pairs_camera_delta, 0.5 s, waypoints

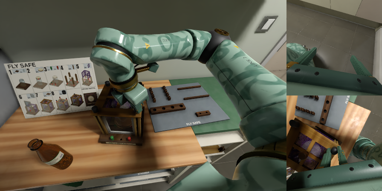R -25 40 382, 16 60 79, 67 52 -53, 20. L -223 903 340, 32 95 4, -93 33 -15, 110. Base. Head -27 44. Camera 1352, 0 -72 -70

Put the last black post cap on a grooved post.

R: position x=+1 y=+9 z=+11 grip=-20 | L: position x=+0 y=+0 z=+0 | base forward=+0 left=+0 turn_left=+0.0
